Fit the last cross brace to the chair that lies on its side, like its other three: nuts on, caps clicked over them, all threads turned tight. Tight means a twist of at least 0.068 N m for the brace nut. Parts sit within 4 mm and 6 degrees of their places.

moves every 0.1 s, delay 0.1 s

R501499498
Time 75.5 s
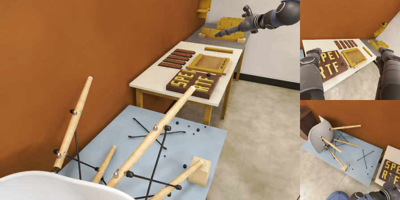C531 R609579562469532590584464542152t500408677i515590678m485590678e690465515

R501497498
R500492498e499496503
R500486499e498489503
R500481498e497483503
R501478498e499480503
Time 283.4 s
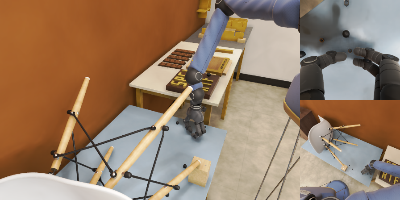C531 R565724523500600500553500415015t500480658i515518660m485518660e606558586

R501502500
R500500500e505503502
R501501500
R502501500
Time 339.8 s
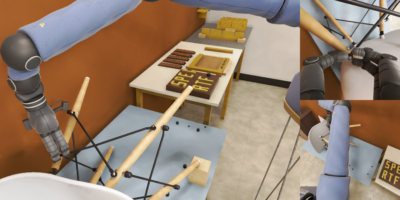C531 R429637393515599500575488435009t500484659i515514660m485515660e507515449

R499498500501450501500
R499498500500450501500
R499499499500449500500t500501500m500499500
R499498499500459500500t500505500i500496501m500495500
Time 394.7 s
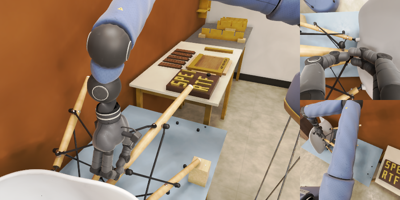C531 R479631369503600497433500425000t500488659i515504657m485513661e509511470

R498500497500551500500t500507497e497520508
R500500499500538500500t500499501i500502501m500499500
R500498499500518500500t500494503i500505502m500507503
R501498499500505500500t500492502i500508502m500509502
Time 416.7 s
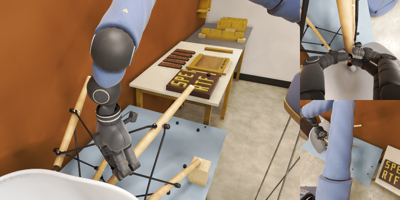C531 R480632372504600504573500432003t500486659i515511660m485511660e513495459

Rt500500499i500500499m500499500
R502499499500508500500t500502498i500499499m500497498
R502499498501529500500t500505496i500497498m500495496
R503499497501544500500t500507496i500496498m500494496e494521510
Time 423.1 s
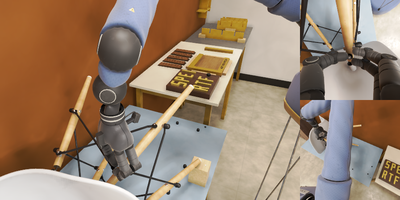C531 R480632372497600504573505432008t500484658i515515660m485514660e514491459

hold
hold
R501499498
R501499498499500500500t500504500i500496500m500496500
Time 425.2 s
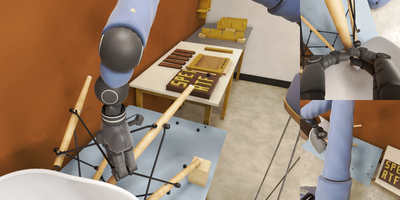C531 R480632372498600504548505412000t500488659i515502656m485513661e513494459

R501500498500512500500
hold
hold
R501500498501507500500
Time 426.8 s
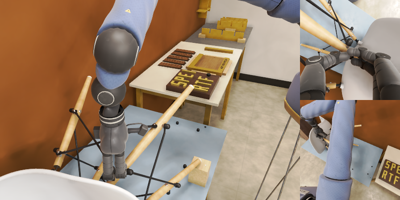C531 R480632371500600505497505400000t500489659i515501656m485513662e511500461

R501500499500517500500
R501500499501518500500e498508499
R501500499501518500500
R501500499500516500500
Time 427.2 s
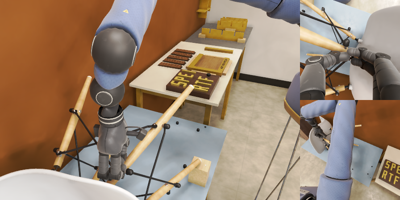C531 R480632371501600505472505404000t500489659i515501656m485513662e510503462

R501500499500510500500
hold
hold
R501500499501507500500
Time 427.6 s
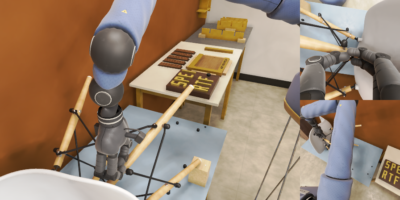C531 R480632370502600504464505407000t500489659i515501656m485513662e510504462

R500500499501515500500
R500500499500518500500e498508501
R500500499500517500500
R500500499500518500500
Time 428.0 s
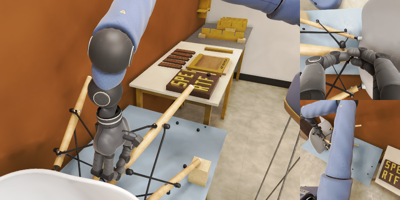C531 R480632370503600504444505417000t500489660i515501656m485513662e509506463

R500500499500517500500
R500500499500511500500
hold
hold
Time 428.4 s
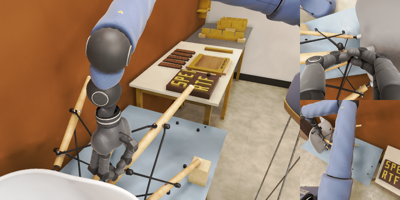C531 R480632370503600503431505428000t500489660i515501656m485513662e509509464

R500500499500507500500e499503498
R500500499500514500500i500496498m500483491e500498496
R500500499500517500500e501494495
R500500499500518500500
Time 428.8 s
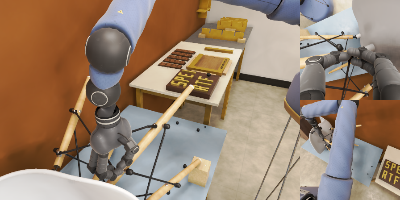C531 R480632369504600503421505439000t500489660i515501656m485513662e509507463

R500500499500518500500e499504501
R500500499500516499500
R501500500500510500500
R501500500500504500500
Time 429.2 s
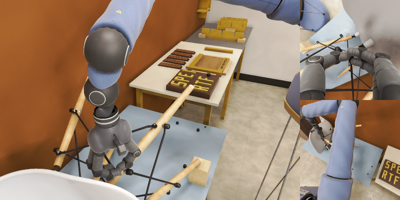C531 R479632369504600502409505458000t500489660i515501656m485513662e509508464

hold
hold
R501500499500505500500
R501500499500509500500
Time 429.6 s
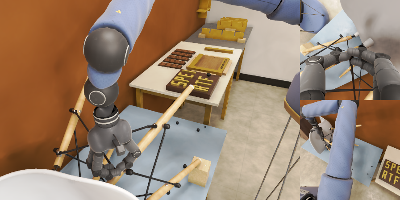C531 R479632369505600502408505461000t500489660i515501656m485513662e509508464

R501500499500511500500
R501500499500510500500
R501500499500507500500
hold
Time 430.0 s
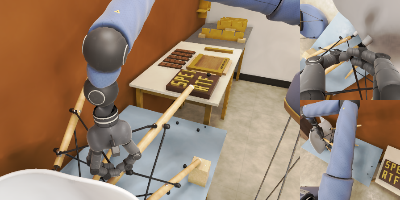C531 R479632369505600501404505474000t500489660i515501656m485513662e509510465

hold
Rt500511493i500497498m500487493
Rt500504498i500499500m500495498
Rt500499500i500501500m500501500
Rt500498500i500502500m500502500
Rt500496500i500504500m500504500
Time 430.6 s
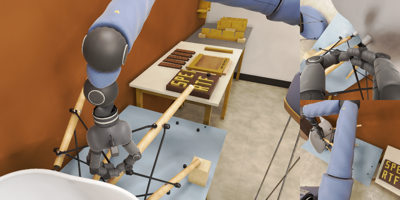C531 R479632369505600501404505474000t500488660i515502657m485514662e509511465

Rt500495500i500509501m500505500
Rt500497499i500510502m500501499
Ri500508503m500499499
Ri500505502m500498499
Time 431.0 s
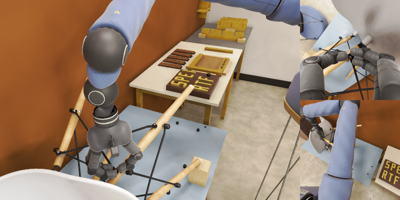C531 R479632369505600501404505474008t500484659i515512658m485516661e509511465

hold
Ri500502501
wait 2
R502498499500480500500e501493493
R502498500499461500500
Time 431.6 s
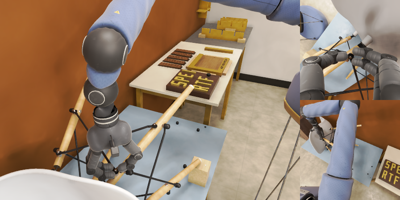C531 R479632369505600501407505464009t500483659i515515660m485515661e509509464

R503498501498453501500e504483493
R503499502498453500500
R503498502498452500500e504483494
R503499502498453500500
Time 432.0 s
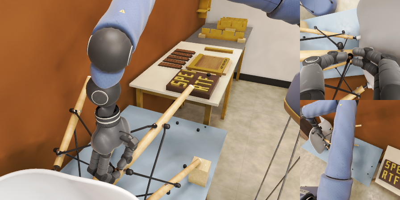C531 R480632370503600502459503409009t500483659i515515660m485515661e511501462

R502499502498453500500e504485493
R502499502499452499500
R501497502499452499500e505484490
R501498502499452499500
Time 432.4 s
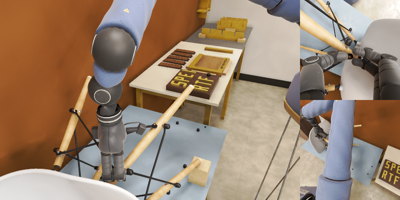C531 R480632371503600502519501402009t500483659i515515660m485515661e513494459

R501499502500453502500e507480487
R501500502501455506500
R501498501501472505500
R501498500500489502500
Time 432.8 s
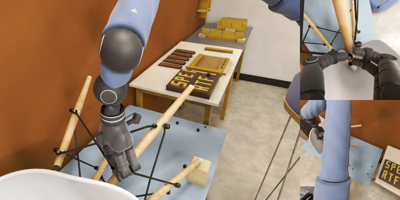C531 R480632372497600503569505428009t500483659i515515660m485515661e516486455

hold
hold
hold
hold
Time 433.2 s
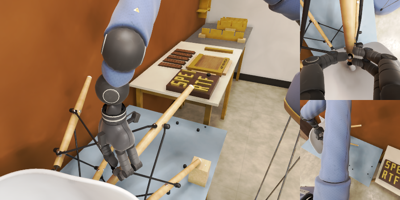C531 R480632372497600503571504429009t500483659i515515660m485515661e516486456

hold
R501498499501501501500t500504500i500496500m500495500
Rt500505500i500495500
R501499499t500505500i500495500m500494500
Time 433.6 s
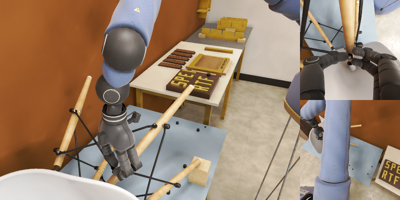C531 R480632372496600504570505429003t500487659i515512660m485512661e516486455

Rt500504500i500495500m500495499
Rt500504500i500496500m500499499
Rt500502498i500499498m500496497
Rt500506495i500496497m500492495
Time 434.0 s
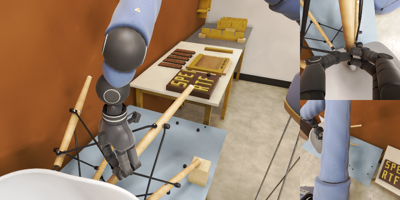C531 R480632372496600504570506429000t500489659i515507660m485512661e516486455

Rt500504496i500498498m500493496
Rt500504498i500497499m500492497
Rt500503499i500497499m500494498
Rt500502499i500498499m500496498
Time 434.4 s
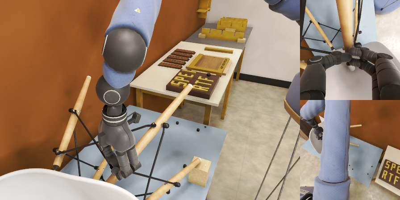C531 R480632372496600504570505429000t500493656i515506658m485508660e516486455

R500499500500500500500t500498501i500502501m500500499
Rt500493502i500507502m500505500
Rt500491502i500509502m500507500
Rt500493502
Rt500496501
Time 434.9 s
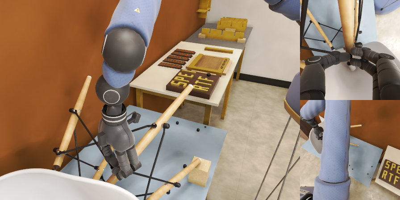C531 R480632372496600504570505429004t500486658i515513660m485513660e516486455

hold
hold
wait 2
Rt500506500i500495500m500495500
hold
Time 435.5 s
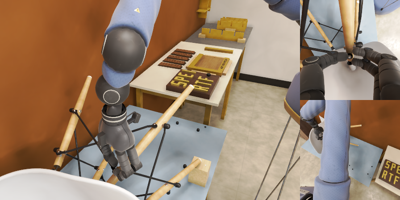C531 R480632372496600504570505429007t500485659i515514660m485514660e516486455

Rt500505500i500495500m500495500
Rt500501500i500495500m500495500
Rt500501499i500499499m500498499
Rt500506495i500496496m500494496
Rt500511492i500493495m500491494
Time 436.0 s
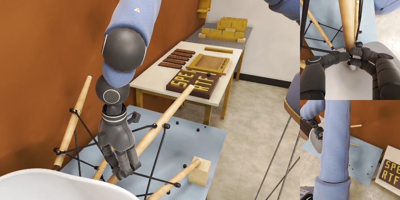C531 R480632372496600504570505429000t500488659i515508660m485511661e516486455

Rt500513491i500492495m500489493
R502499499t500513492i500494497m500488493
Rt500513492i500496498m500487493
R502499499500501500500i500496499
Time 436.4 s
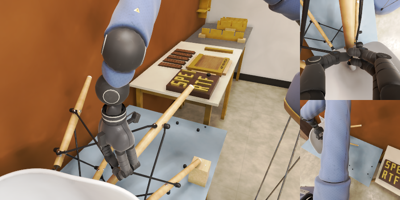C531 R479632372496600504570505429000t500489658i515502656m485512660e516486455

R502500499500507500500t500513492m500486493
R502500498500514500500t500514491
R502500498500518500500i500496498
R502500498500518500500m500485492e497508499
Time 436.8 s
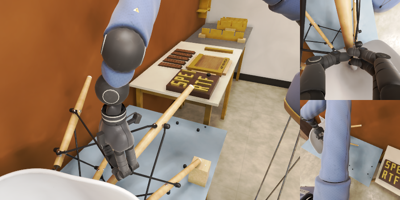C531 R479632372497600504560505420000t500489659i515502656m485512661e515488456

R502500498501512500500
R502500498501505500500
hold
R502500499
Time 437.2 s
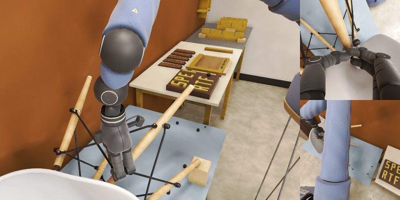C531 R479632372497600505548506412000t500490659i515501657m485512661e515488455

R501499499
hold
Rm500486493
Rt500508495i500496498m500494497
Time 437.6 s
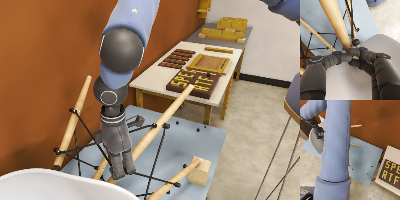C531 R479632372497600505548506413000t500494656i515503656m485504657e515488455

Ri500496499
Rt500507495i500497499m500495497
R502499499t500502497i500501500m500500499
Rt500493500i500509502m500507501
Rt500488502i500513504m500511502
Rm500510502
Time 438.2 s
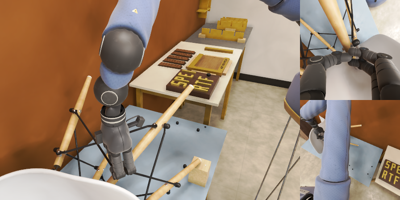C531 R480632372497600505548506413000t500490656i515508657m485508658e515488455

hold
Rt500499500
hold
Rt500501500i500499500
Rm500499500
hold
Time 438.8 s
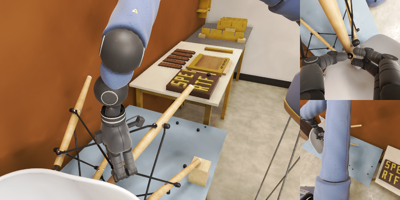C531 R480632372497600505548506413010t500483658i515516660m485516660e515488455

R501499499500504500500t500501500
R502499498500520500500
R503499497500532500500
R503500498500524500500e496511502
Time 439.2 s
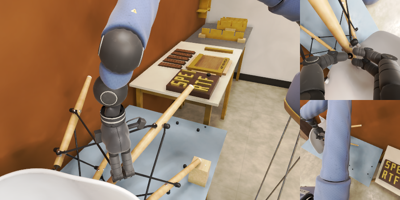C531 R480632371499600505525505403009t500484658i515515660m485515660e514492457

hold
hold
hold
hold
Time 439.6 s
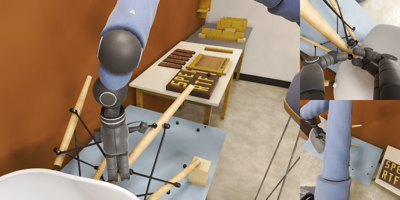C531 R480632371499600505518505402009t500484658i515515660m485515660e514492457

Rt500504500i500496500m500496500
Ri500495500m500495500
R501498499t500504500i500495500m500495500
Rt500499500i500495500m500495500
Rt500502499i500498499m500498499
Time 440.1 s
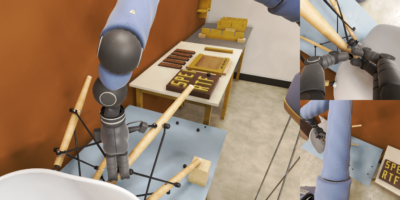C531 R480632371499600505518505402002t500486659i515510660m485512661e514492457

R501499499t500507495i500496497m500494496
Rt500512492i500493495m500491494
Rt500513491i500493495m500489493
Rt500514492i500493497m500487493
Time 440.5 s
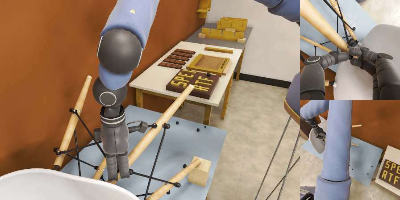C531 R480632371499600505518505402000t500487659i515503656m485512661e514492457

hold
Rt500514491m500486492
hold
Rm500485492
R501499498500501500500
R501499498500508500500
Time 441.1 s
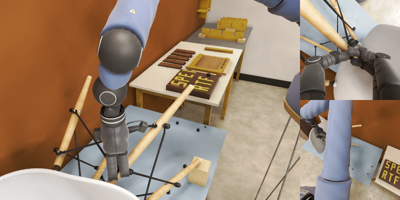C531 R480632371499600505517505402000t500488659i515501656m485512661e514492457

R501500498500515500500
R501500498500519500500
R501500498501518500500
R501500499501511500500
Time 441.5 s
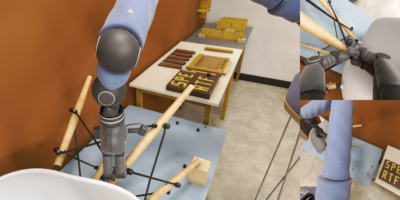C531 R480632371500600505494505400000t500488659i515501656m485512661e512495458

hold
hold
R501500499500507500500
R501500498500515500500e498506500
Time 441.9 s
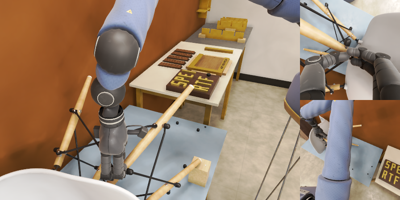C531 R480632371501600505487505401000t500488659i515501656m485512661e512496459

R501500498500518500500
R501500498501517500500
R501500498501517500500
R501500498500517500500t500514491i500497498m500484491
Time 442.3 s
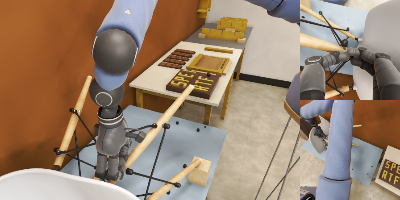C531 R480632370502600505462505408000t500488659i515501656m485512661e511499459

R501500499500511500500
hold
hold
R501500499500507500500
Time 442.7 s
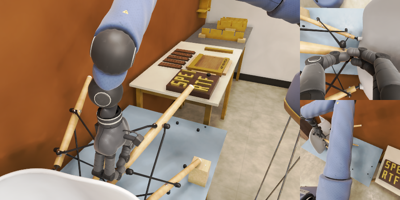C531 R480632370502600505453505412000t500488659i515501656m485513661e511500460

R501500498500514500500
R500500498500517500500
R500500498500517500500e498507501
R500500498500518500500
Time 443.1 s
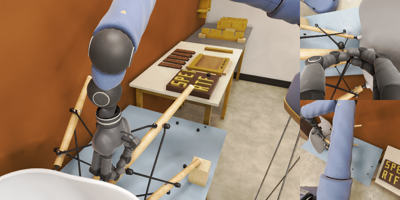C531 R480632370503600504435505424000t500488659i515501656m485513661e510503461

R500500498500517500500
R500500499500510500500
R501500499
hold
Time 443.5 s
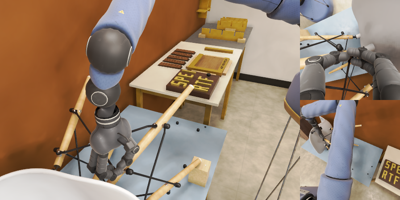C531 R480632370504600503424505435000t500488659i515501656m485513661e510505462

hold
R501500499500507500500
R500500499500514500500
R500500499501517500500
R500500499501518500500e498508501
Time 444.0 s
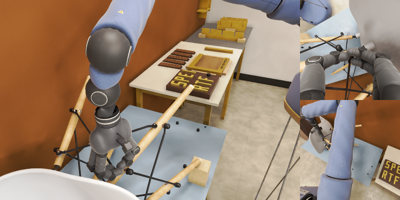C531 R479632369504600502416505446000t500488659i515501656m485513661e509507463

R500500499500518500500
R500500499500517500500
R500500500500511500500
hold
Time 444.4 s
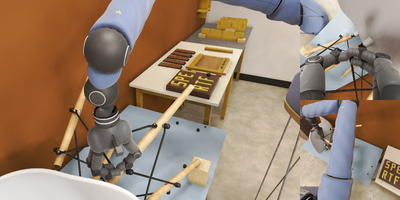C531 R479632369505600502405505468000t500488659i515501656m485513661e509509464

hold
hold
R501500499500502500500
R501500499500505500500
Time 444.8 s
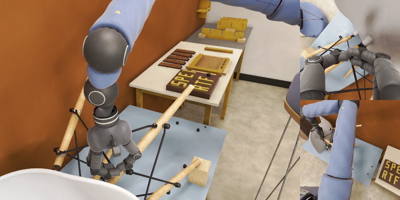C531 R479632369505600502405505471000t500488659i515501656m485513661e509510465

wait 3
Rt500507496i500498499m500491495
Rt500499500i500499500m500499500
Rt500498500i500502500m500501500
Rt500497500i500503500m500503500
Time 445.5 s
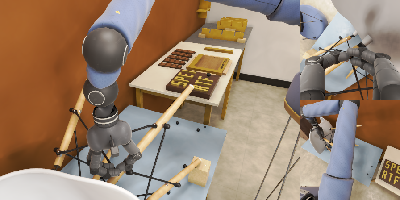C531 R479632369505600501404505474000t500487659i515501656m485513661e509510465

R502499499t500496500i500505500m500505500
Ri500509502m500503500
Ri500509503m500500499
Ri500508503
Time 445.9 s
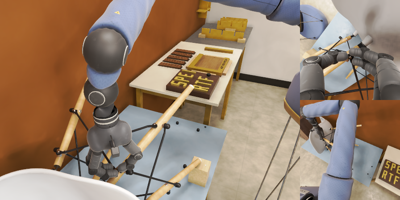C531 R479632369505600501404505474007t500483659i515510658m485516661e509510465

Rt500500499
hold
Ri500501501
Ri500501501
hold
R501498499500490500500e501495497
